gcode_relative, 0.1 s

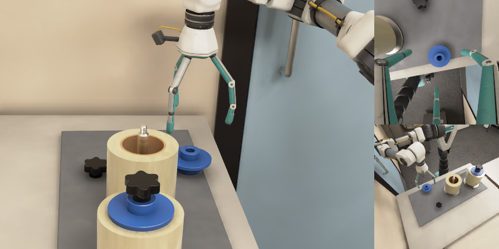R 378 -398 969, 0 0 -100, -67 -74 0, 146, tips 0 -80 199, 68 39 200, -69 40 199. Base. Camera 604 780 1524, -16 -89 -43, -99 15 7

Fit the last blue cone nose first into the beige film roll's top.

G91 G1 X-1.1 Y-0.5 Z-8.2 A0.4 B-0.1 C1.0 S146.0
